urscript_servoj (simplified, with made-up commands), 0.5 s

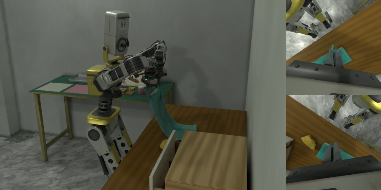R joints 122 27 -101 125 121 -78 47, 276 -55 1057, -9 1 -100, -69 72 7, 4. L joints 119 49 -100 133 117 -87 35, 280 149 1058, -8 -1 -100, 72 69 -6, 4. Torso joints 421. Base. Camera 771 -1833 1679, -27 91 -32, 96 28 -2
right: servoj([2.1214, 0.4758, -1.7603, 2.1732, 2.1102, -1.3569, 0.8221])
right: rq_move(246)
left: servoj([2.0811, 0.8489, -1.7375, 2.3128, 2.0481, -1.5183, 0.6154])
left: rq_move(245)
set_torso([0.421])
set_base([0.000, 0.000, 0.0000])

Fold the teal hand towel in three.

right: servoj([2.0793, 0.4736, -1.7866, 2.2182, 2.0776, -1.3186, 0.8472])
right: rq_move(255)
left: servoj([2.0346, 0.8535, -1.7673, 2.3608, 2.0120, -1.4891, 0.6474])
left: rq_move(249)
set_base([0.000, 0.000, 0.0003])
